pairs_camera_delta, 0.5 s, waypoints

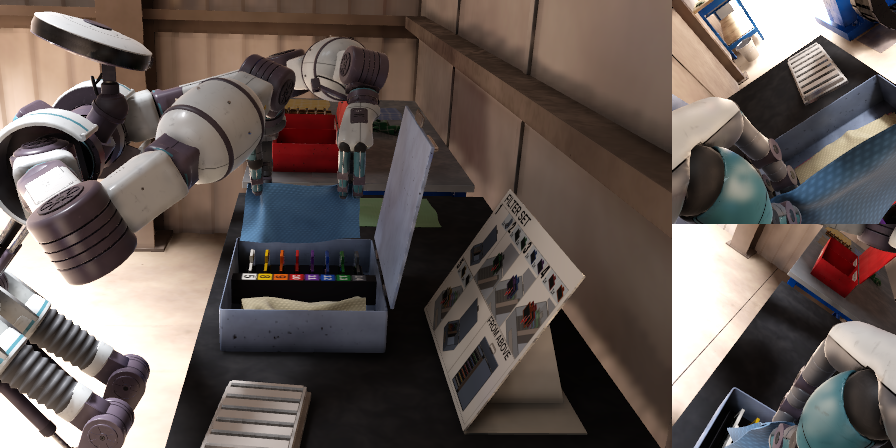R -156 -77 1515, -3 94 33, -4 -33 94, 0, tips 22 53 151, 25 71 155, 6 63 152. L 27 -72 1522, -5 94 34, -1 -34 94, 0, tips 23 -51 152, 33 -68 154, 6 -69 152. Base. Camera 1535, 3 -94 -34

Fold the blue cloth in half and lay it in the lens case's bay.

R: position x=+3 y=+25 z=-60 rotation rx=+0.4 ry=+0.4 rz=-0.3 thumb thumb_x=+3 thumb_y=+27 thumb_z=-12 index index_x=+4 index_y=-23 index_z=-9 middle middle_x=+1 middle_y=-4 middle_z=-2 | L: position x=+4 y=+26 z=-59 rotation rx=-0.2 ry=-0.1 rz=-0.7 thumb thumb_x=+2 thumb_y=-28 thumb_z=-13 index index_x=-4 index_y=+20 index_z=-9 middle middle_x=+0 middle_y=+5 middle_z=-2 | base forward=-1 left=+1 turn_left=+0.0
